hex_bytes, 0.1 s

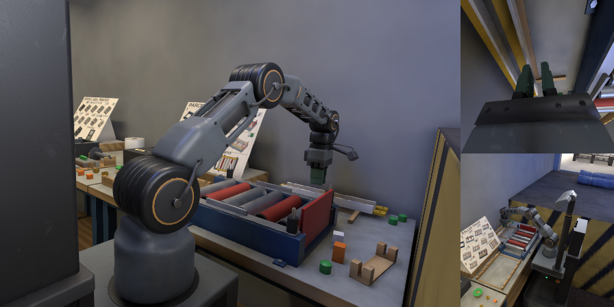R 296 212 841, 1 100 -1, -58 0 -81, 17. Base. Camera 299, 1 17 99, 100 -6 0

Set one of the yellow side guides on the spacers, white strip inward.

83B7B38478067F4819D20800800800
